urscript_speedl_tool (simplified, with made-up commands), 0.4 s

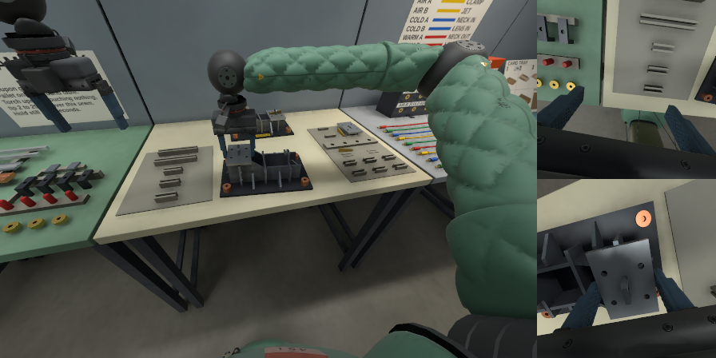R -87 299 449, 0 100 0, -99 0 -11, 70. L -385 176 373, 0 100 0, 99 0 11, 110. Camera 389, 0 67 74, 100 0 0

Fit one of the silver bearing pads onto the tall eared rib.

right: speedl(in_tool([0.001, 0.000, 0.003, 0.00, 0.00, -0.02]), a=5)
right: rq_move(68)
left: speedl(in_tool([0.000, 0.000, 0.000, 0.00, 0.00, 0.00]), a=5)
left: rq_move(0)
